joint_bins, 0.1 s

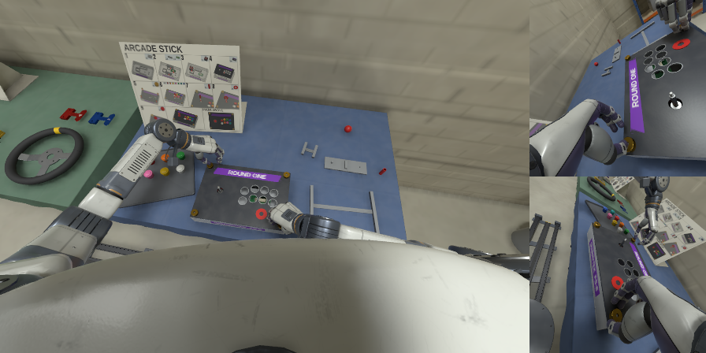R joints 5 44 -67 131 0 -61 37, 272 -62 77, 0 1 -100, 75 66 0, 26, tips 15 26 124, 24 67 125, 6 67 126, -10 40 66, -21 39 59. L joints 29 34 -36 81 76 -68 -60, 536 180 86, 2 -3 -100, -23 97 -3, 21, tips 15 -31 124, 24 -67 125, 6 -67 125, -10 -40 66, -21 -39 59. Torso joints 777. Base. Head -3 62. Camera 114 -6 729, 47 -2 -88, -5 -100 0

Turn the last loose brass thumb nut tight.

128 128 128 128 128 128 128 70 128 128 128 128 128 128 128 128 128 128 128 128 128 128 128 128 128 128 128 128 128 128 136 128 130 127 128 128 128 128 128 128 128 128 128 128 128 128 128 128 128 128 128 128
